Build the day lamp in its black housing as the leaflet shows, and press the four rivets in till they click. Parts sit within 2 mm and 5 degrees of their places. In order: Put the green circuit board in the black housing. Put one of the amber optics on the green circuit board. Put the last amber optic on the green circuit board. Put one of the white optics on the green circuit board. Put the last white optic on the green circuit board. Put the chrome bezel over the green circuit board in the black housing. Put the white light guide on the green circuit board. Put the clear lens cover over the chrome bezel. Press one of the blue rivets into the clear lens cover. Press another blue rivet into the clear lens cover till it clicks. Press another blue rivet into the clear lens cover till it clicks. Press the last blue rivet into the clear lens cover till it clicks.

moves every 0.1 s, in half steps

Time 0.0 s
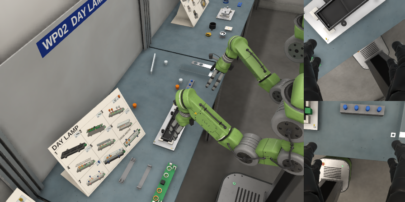C547 R574758527464593507531505595126t518426647i518574647m482574647r482426647e643728468 L529758444505598518587487548126t518574647i518426647m482426647r482574647e584726391

R502498499 L502498499t500499500i500501500m500501500r500499500
R491494504502498504500t500506500i500494500m500494500r500506500 L490494498504500503500t500494500i500506500m500506500r500494500
R471488514502496510500t500512500i500489500m500489500r500511500 L474490497508498507500t500488500i500512500m500512500r500488500
R447478525505492515500t500511500i500489500m500489500r500511500 L451482494515496513500t500489500i500511500m500511500r500489500e489504496
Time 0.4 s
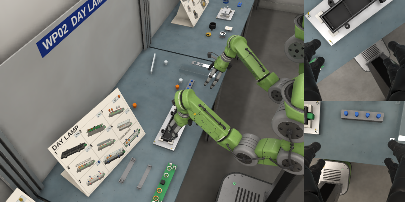C547 R570756529460591507529506595113t518435647i518565647m482565647r482435647e642728470 L525756444501598521587488548113t518564647i518436647m482436647r482565647e583726391

R430470535508490521500t500509499i500490499m500490499r500510499e483500521 L432476496522496518500t500491500i500511500m500511500r500489500e482510495
R418464541507488525500t500506500i500489500m500489500r500511500 L418470494525496521500t500494500i500511500m500511500r500489500
R412462543508488527500t500505500i500489500m500489500r500511500 L413468494528496522500t500495500i500511500m500511500r500489500
R410460544509486529500t500505500i500488500m500488500r500512500 L413468492529494524500t500495500i500511500m500511500r500489500
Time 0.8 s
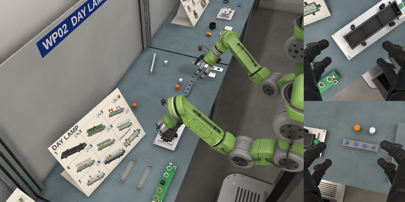C547 R552749538444583507520505598092t518444647i518552647m482552647r482448647e634727478 L508750444487591538587492549091t518556647i518449647m482449647r482551647e578728390

R410462544509486529500t500507500i500489500m500489500r500511500 L413470492529494524500t500493500i500511500m500511500r500489500
R413462545509488529500t500508500i500489500m500489500r500511500 L414470492527494525500t500492500i500511500m500511500r500489500
R415464544511488528500t500508500i500488500m500488500r500512500 L413468494527494525500t500492500i500511500m500511500r500488500
R426468539510490526500t500509500i500488500m500488500r500512500 L415470493527494525500t500491500i500512500m500512500r500488500
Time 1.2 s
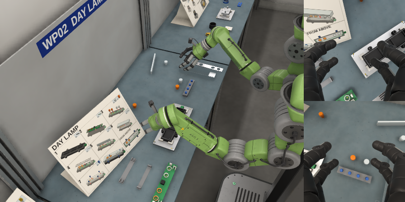C547 R533742547429570506510502600068t518454647i518538647m482538647r482462647e625726488 L489744443471579554586497551068t518546647i518462647m482462647r482538647e573730388

R441474530508492521500t500509500i500488500m500488500r500512500 L417472492529494524500t500491500i500512500m500512500r500488500
R464484517504496514500t500509500i500494500m500494500r500506500 L429476494525496519500t500492500i500512500m500512500r500488500
Rt500511500i500494500m500494500r500506500 L445480495518496516500t500489500i500506500m500506500r500494500
R500496500502500504500t500512500i500496500m500496500r500504500 L467486496512496512500t500488500i500506500m500506500r500494500
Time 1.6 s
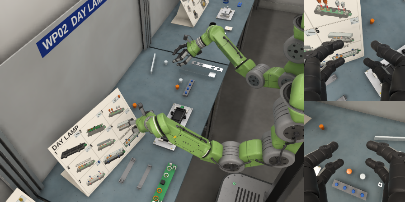C547 R525739550424565505507500600049t518465647i518529647m482529647r482471647e621725493 L475740442462567563585499553047t518536647i518474647m482474647r482526647e567731386

Rt500503500i500494499m500494499r500506499 Lt500487500
Rt500510497i500481495m500481495r500518495 Lt500496499i500508498m500508498r500492498
Rt500504500i500499500m500499500r500501500 L502498499t500490496i500517494m500517494r500483494
Rt500508498i500494498m500494498r500507498e493512508 Lt500496499i500503499m500503499r500497499
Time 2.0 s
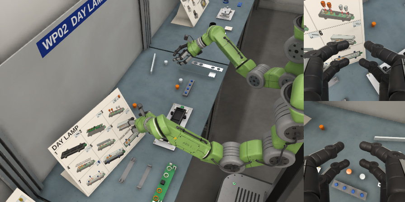C547 R526739550423564505507500600026t518475645i518517645m482517645r482483645e622725493 L474739442459564565584500554025t518524646i518483645m482483645r482517645e567731386

Rt500499501i500509502m500509502r500492502e493512508 Lt500499501i500494502m500494502r500506502
Lr500510503
hold
B500499501
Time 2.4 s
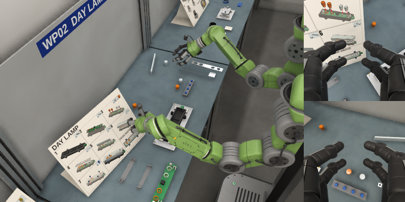C547 R526739550424564505507500600034t518475646i518525646m482525646r482476646e621727493 L473739442459564565584500554029t518523647i518478647m482478647r482522646e567731386

B497496511
B493491527
B489484544
B486479557
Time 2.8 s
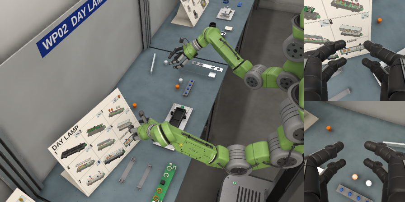C547 R518739542423564498498500600035t518475646i518525646m482525646r482475646e620727494 L476739429453564561579500561030t518523647i518477647m482477647r482523646e573731383

B484476566
B484475568
B484476565
B486479557
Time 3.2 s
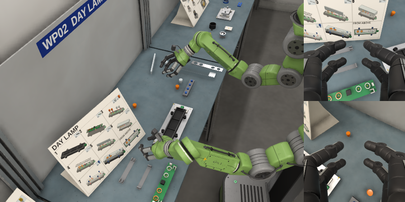C547 R507739524425564484479500598035t518475646i518525646m482525646r482475646e615727495 L487738405443564551566500575030t518523647i518477647m482477647r482523646e590731378

B490484544
B494490527
hold
hold
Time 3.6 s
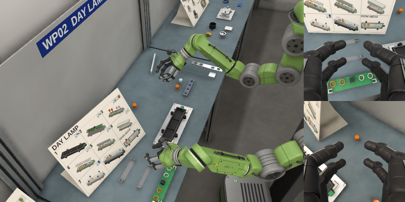C547 R503739517426564479472500596035t518475646i518525646m482525646r482475646e612727496 L491739398439564547561500579030t518523647i518477647m482477647r482523646e599731377

hold
hold
hold
hold
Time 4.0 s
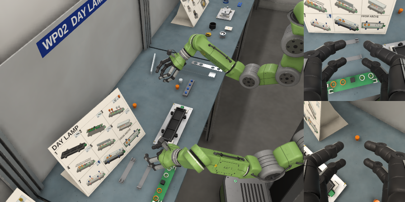C547 R503739517426564479472500596035t518475646i518525646m482525646r482475646e613727495 L491739397439564547561500579030t518523647i518477647m482477647r482523646e599731377

hold
hold
hold
hold
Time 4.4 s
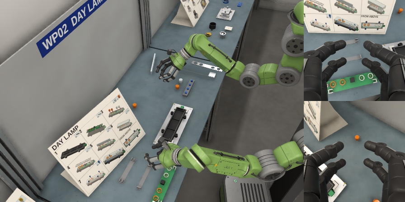C547 R503739517426564479472500596035t518475646i518525646m482525646r482475646e613727495 L491739397439564547561500579030t518523647i518477647m482477647r482523646e598731377

hold
R504504498e498506501 L504504498e498506501
R503516501e498518501 L504516500e498518501
R503532501e498534501 L503532501e498534501
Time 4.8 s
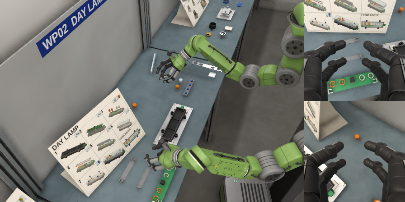C547 R503741517426564479472500596035t518475646i518525646m482525646r482475646e613728495 L491741397439564547561500579030t518523647i518477647m482477647r482523646e599733377

R502546499e498544501 L500546500e498544501
R502556499e502550499 L500556500e500548500
R502554499e500548500 L502554499e502548499
R502548499e498546501 L504548498e500546500
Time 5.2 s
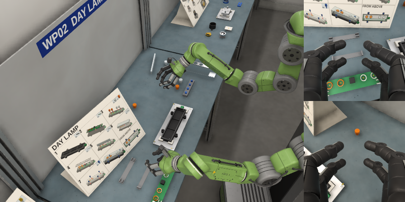C547 R503753517426564479472500596035t518475646i518525646m482525646r482475646e613738495 L491753397439564547561500579030t518523647i518477647m482477647r482523646e599743377

R502540499e498544501 L504540498e497544499
R502542499e498544501 L502542499e497544499
R502542499e498544501 L502544499e498544501
R502542499e498544501 L502542499e498544501
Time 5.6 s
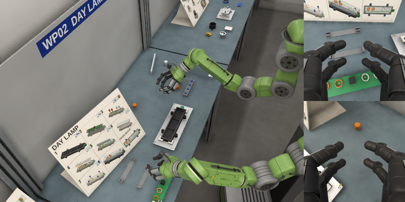C547 R503762517426564479472500596035t518475646i518525646m482525646r482475646e613747495 L491762397439564547561500579030t518523647i518477647m482477647r482523646e599752377

R502534499e496542502 L502536499e496542500
R502524499e495534503 L502524499e493534499
hold
hold
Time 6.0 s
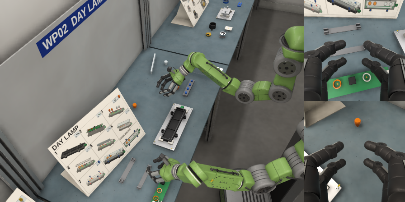C547 R503766517426564479472500596035t518475646i518525646m482525646r482475646e613754496 L491766397439564547561500579030t518523647i518477647m482477647r482523646e598759377

R504498500
hold
R502500499
hold
L506498499499494498500
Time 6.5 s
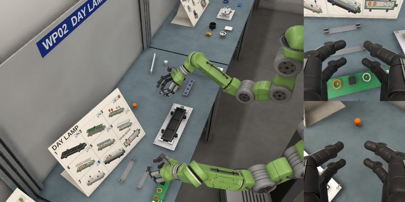C547 R503766517426564479472500596035t518475646i518525646m482525646r482475646e613754495 L491766397439564547561500579030t518523647i518477647m482477647r482523646e599759377

L512496497498490496500
L520492495495484494500
L525496493494478492500
L527504492494476492500
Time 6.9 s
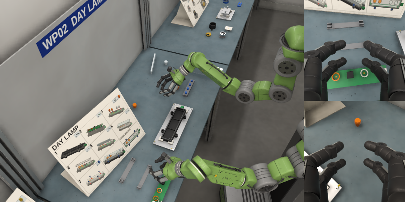C547 R503766517426564479472500596035t518475646i518525646m482525646r482475646e613754495 L494765396437568538552500586030t518523647i518477647m482477647r482523646e602759378

L523518492496478491500
L515526495497484493500
L507532497
L504520498
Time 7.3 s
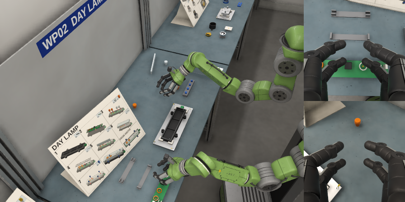C547 R503766517426564479472500596035t518475646i518525646m482525646r482475646e613754495 L497771395437572529541500591030t518523647i518477647m482477647r482523646e606761380

hold
hold
hold
L502500499
L501502497
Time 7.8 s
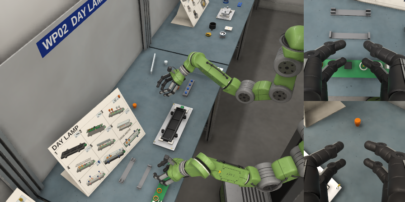C547 R503766517426564479472500596035t518475646i518525646m482525646r482475646e613754495 L498771395437572529542500591030t518523647i518477647m482477647r482523646e606761380

L504510489
L504520480
L505530478
L505534482
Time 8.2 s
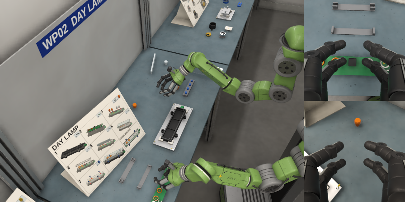C547 R503766517426564479472500596035t518475646i518525646m482525646r482475646e613754495 L498776391437572529542500591030t518523647i518477647m482477647r482523646e608762379

L505532491
L503524496t500497500i500503500m500503500r500497500
L502514499t500495500i500505500m500505500r500495500
L502506499t500495500i500505500m500505500
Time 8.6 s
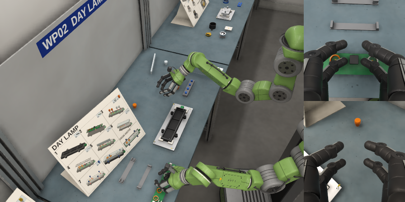C547 R503766517426564479472500596035t518475646i518525646m482525646r482475646e613754495 L498781390437572529542500591023t518519647i518481647m482481647r482520646e609764379

L502502499t500495500i500505500m500505500r500495500
Lt500495500i500505500m500505500r500495500
Lt500495500i500505500m500505500r500495500
Lt500495500i500505500m500501500r500498500
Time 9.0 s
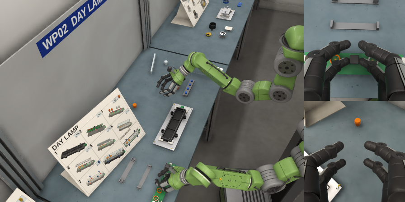C547 R503766517426564479472500596035t518475646i518525646m482525646r482475646e613754495 L498781390437572529542500591011t518513647i518486647m482484647r482516647e610764379

Lt500495500i500505500r500501500
Lt500495500i500505500
Lt500495500i500505500
Lt500495500i500506500r500499500
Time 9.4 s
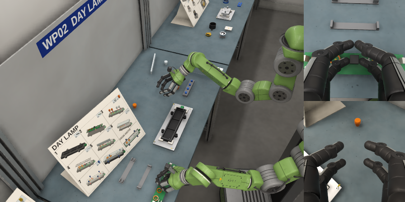C547 R503766517426564479472500596035t518475646i518525646m482525646r482475646e613754495 L498781390437572529542500591000t518507647i518492647m482484647r482517647e610764379

Lt500499499i500503498m500505498r500496498
Lt500495497i500510495m500512496r500488496
Lt500489494i500517491m500520492r500481492
L502496499t500486492i500521488m500523489r500477489
L502482499i500520489m500523489
L503462501t500487493
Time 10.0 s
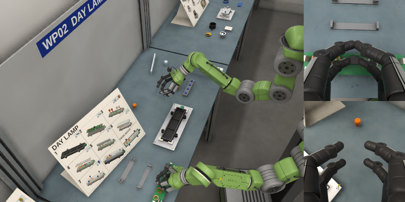C547 R503766517426564479472500596035t518475646i518525646m482525646r482475646e613754495 L498780390437572529542500591000t518505645i518495645m482487646r482515646e609763379

L503436507
L506422522
L510430550
L517450578
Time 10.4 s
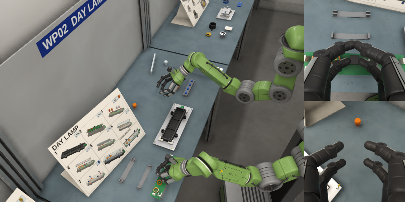C547 R503766517426564479472500596035t518475646i518525646m482525646r482475646e613754495 L499767395437572529541500591000t518505645i518495645m482487646r482515646e606760380

L522472594
L522488600e505504529
L523498602e505506529
L521502603e505504529
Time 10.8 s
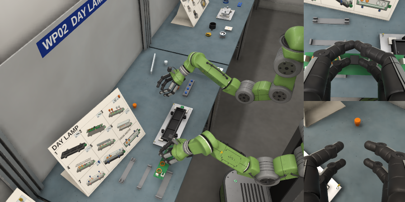C547 R503767517426564479473500596035t518475646i518525646m482525646r482475646e612755496 L503763413437572529541500591000t518505645i518495645m482487646r482515646e607760386

L523502602e503498530
L523502602e499498531
L523500602e496498535
Re498500501 L523502602e493498536
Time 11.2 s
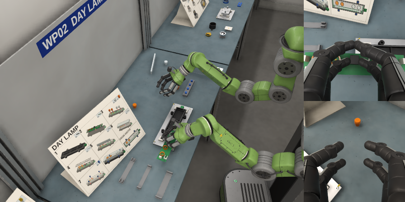C547 R503766517426564479473500596035t518475646i518525646m482525646r482475646e612755496 L507764438437572529541500591000t518505645i518495645m482487646r482515646e607759393

L523502602
L522502600
L522504600
L523510597
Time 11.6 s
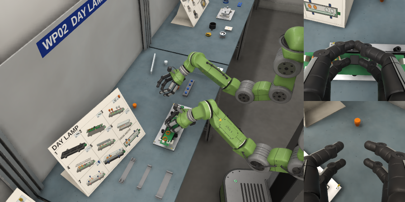C547 R503766517426564479473500596035t518475646i518525646m482525646r482475646e612755496 L511765456437572529541500591000t518505645i518495645m482487646r482515646e605758401

L522526585
L518540567
L511542537
L505536511
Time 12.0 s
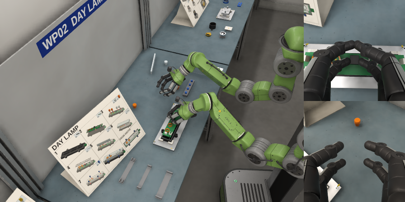C547 R503766517426564479473500596035t518475646i518525646m482525646r482475646e612755496 L514772474437572529541500591000t518505645i518495645m482487646r482515646e606757407

L501522497
hold
hold
L504498498
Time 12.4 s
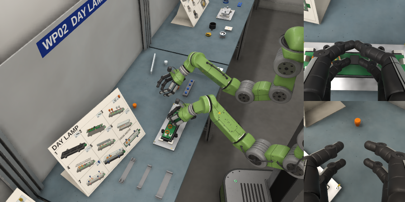C547 R503766517426564479472500596035t518475646i518525646m482525646r482475646e612755496 L514775474437572529542500591000t518505645i518495645m482487646r482515646e606758406

L504500498
L501502497
L500504496497498499500
hold
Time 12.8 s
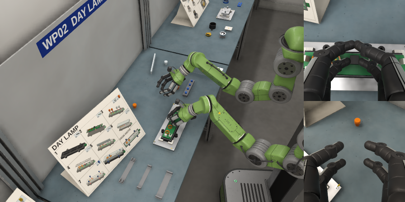C547 R503766517426564479472500596035t518475646i518525646m482525646r482475646e612755496 L514776474437572529541500591000t518505645i518495645m482487646r482515646e606758407

L502502499
L502504499
L502506499
L501508497
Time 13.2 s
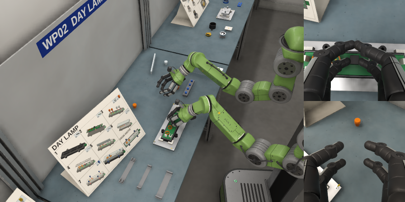C547 R503766517426564479472500596035t518475646i518525646m482525646r482475646e612755496 L514777474437573528541501591000t518505645i518495645m482486646r482515646e606758407

L501508497r500478490
L501508497
L502506499
L502504499
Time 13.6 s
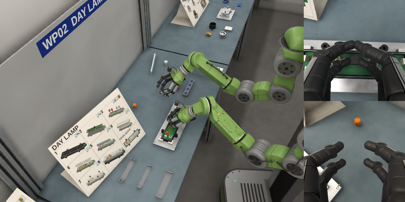C547 R503766517426564479472500596035t518475646i518525646m482525646r482475646e612755496 L514779474437573528541501591000t518505645i518495645m482486646r482515646e607759406

hold
hold
R485500496500502500500 Lt500488494i500519490m500522490
R465500492501504502500 Lt500495496i500510494m500514493r500486494
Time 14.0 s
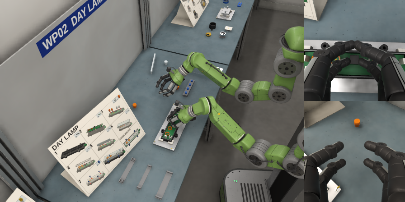C547 R501767517426564480473500596035t518475646i518525647m482525646r482475646e612755496 L514779474437573528541501591000t518505645i518495645m482486646r482515646e607759406

R442500485499508503500 Lt500508500i500494499m500501498r500498499
R428502483499510503500 Lt500516501i500484501m500492500r500507501
R416502480500512504500 Li500484502m500492501r500508501
R411502480502512504500 Lt500509501m500492501r500508501
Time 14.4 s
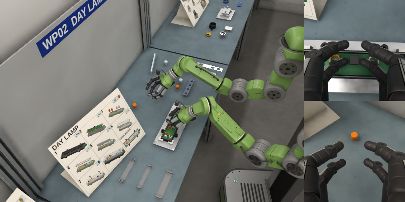C547 R485768514424563484480500598035t518474646i518525647m482525647r482475646e603752496 L514779474437573528541501591023t518520646i518481646m482480646r482519646e607759406

R408502479500512504500 Lm500497501r500507501
R408506479500512504500 L501496497
R416516480500512504500 L501480497
R428524483500512504500 L500460496t500498500i500502500m500503500r500499500
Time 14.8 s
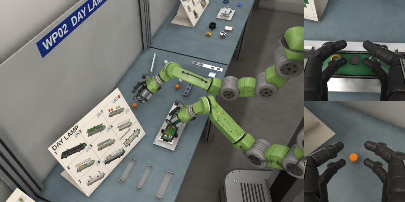C547 R466770510422561490488501599035t518474646i518525647m482525647r482475646e590746495 L514777474437573528541501591028t518522646i518479646m482478647r482524647e606759406

R455532488502508504500 L492440482501506502500i500503499m500504499r500497499
R479532492 L480432461501510502500t500493498i500510497m500511496r500488497
R496520495501502502500 L463446436504516503500t500498500i500501500m500502500r500496500
L450468417504522505500t500496499i500505499m500506499r500495499
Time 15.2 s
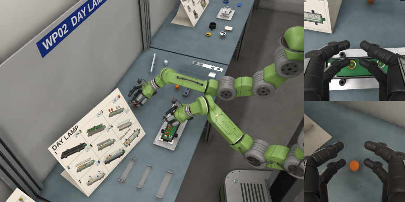C547 R462776509421560492490500600035t518474646i518525647m482525647r482475646e586745494 L508766465439571534549500587018t518517646i518484645m482484645r482517646e603756404

L444484409504526505500t500502501i500497502m500496502r500502501
L443490407504526505500m500497501r500501501
R502500499 L443494405504524505500t500502501
L443496407505524506500
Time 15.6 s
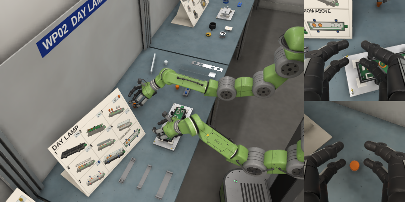C547 R462776509421560492490500600035t518474646i518525647m482525647r482475646e586745494 L496764446444568547564500577021t518519646i518482647m482482646r482518646e598756395

L445494411505524506500
L447492415504524505500
L457494427504518503500
L468496446504514503500
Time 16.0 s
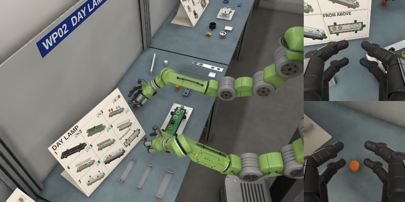C547 R462776509421560492490500600035t518474646i518525647m482525647r482475646e586745494 L486763430450565557575499566021t518519647i518482647m482482646r482518647e589753387

L485498472
hold
hold
hold
